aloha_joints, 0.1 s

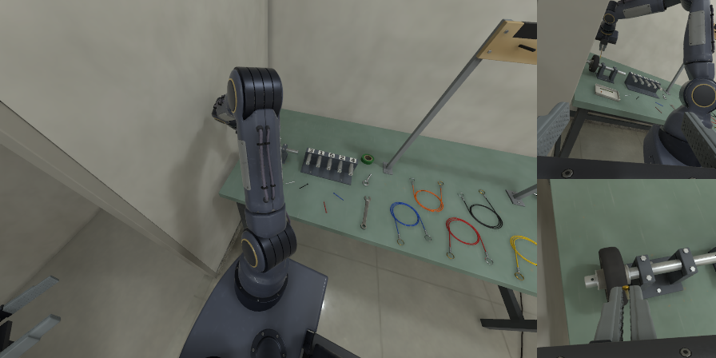R joints 31 21 -12 90 -60 53 83, 337 -653 980, -18 -59 -78, -98 7 18, 6. L joints 19 32 10 101 51 89 69, 407 91 1082, -25 -97 -7, -91 21 35, 110. Torso joints 503. Camera 3 -69 1509, 25 -55 -80, -91 -41 0
[0.340, 0.559, 0.178, 1.755, 0.898, 1.555, 1.209, 1.00, 0.533, 0.370, -0.217, 1.571, -1.045, 0.926, 1.455, 0.06, 0.503]

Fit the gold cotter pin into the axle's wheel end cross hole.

[0.340, 0.560, 0.178, 1.755, 0.897, 1.555, 1.209, 1.00, 0.523, 0.452, -0.243, 1.504, -1.068, 0.834, 1.668, 0.03, 0.503]
